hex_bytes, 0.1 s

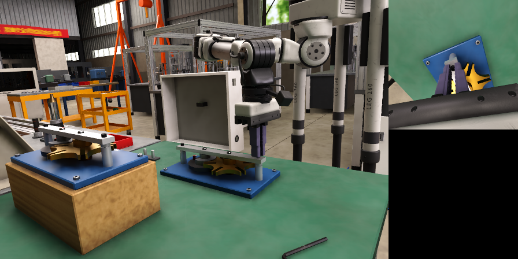R 139 204 638, -1 100 0, -76 -1 -65, 8. Base. Camera 1091, -2 22 98, 100 7 0

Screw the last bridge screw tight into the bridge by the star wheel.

800800800800800800C98800800800
